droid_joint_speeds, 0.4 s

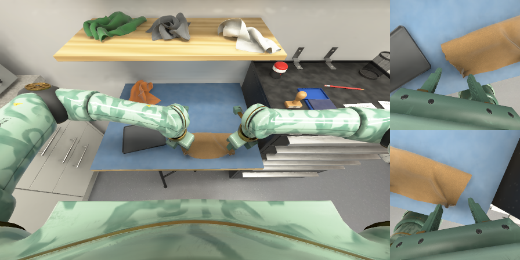R joints 74 47 -95 129 85 -98 83, 365 -170 897, 17 1 -99, 52 -85 8, 61. L joints 80 24 -101 119 90 -100 98, 365 60 897, 16 0 -99, -51 -86 -8, 61. Torso joints 359. Base. Head 0 58. Camera 127 0 1381, 53 0 -85, 0 -100 0

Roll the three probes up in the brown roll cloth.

[0.01, -0.01, 0.04, -0.18, 0.11, 0.11, -0.72, 0.42, -0.04, 0.04, 0.06, -0.12, 0.01, 0.10, -0.72, 0.43, 0.000, 0.000, 0.000, 0.000, 0.00, 0.00]
